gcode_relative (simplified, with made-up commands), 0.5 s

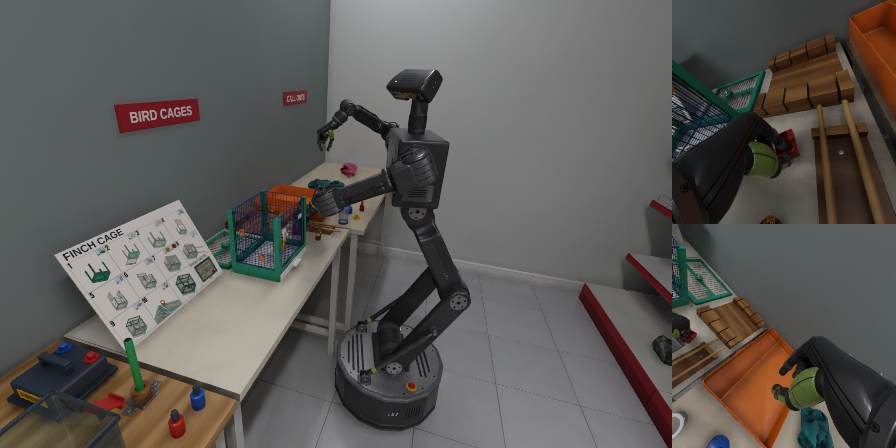R 373 -412 351, -1 0 -100, 100 -1 -1, 7, tips 15 31 124, 15 63 125, 7 44 74, -10 40 66, -21 40 59. L 456 -152 28, 4 -18 -98, -99 -16 -1, 0, tips 15 -42 124, 17 -55 125, 6 -44 70, -10 -40 63, -21 -40 56. Base. Camera 285 1256 691, 1 -91 -41, -100 -3 5

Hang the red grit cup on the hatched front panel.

T1 G91 G1 X0.0 Y0.0 Z0.0 A0.0 B0.0 C0.0 S7.3
T2 G91 G1 X0.5 Y5.3 Z67.6 A0.0 B0.2 C-5.4 S0.0
T2 M100 (middle) 0.1 -0.2 -4.3
T2 M100 (ring) 0.1 -0.9 -3.9
T2 M100 (little) -0.8 -0.8 -3.5
